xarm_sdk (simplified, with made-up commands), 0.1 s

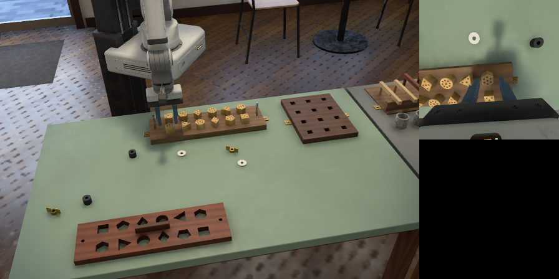R 261 -344 853, 0 0 -100, -84 -55 0, 42. Base. Camera 863 -1296 1642, -34 71 -62, 92 40 -4
arm.set_servo_cartesian([261.1, -344.3, 853.3, -179.9, 0.0, -56.9])
arm.set_gripper_position(327)
base.move(0.0, 0.0, 0.0)

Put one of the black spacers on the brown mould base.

arm.set_servo_cartesian([245.8, -376.4, 873.2, -179.9, 0.1, -56.8])
base.move(0.2, 0.0, 0.0)
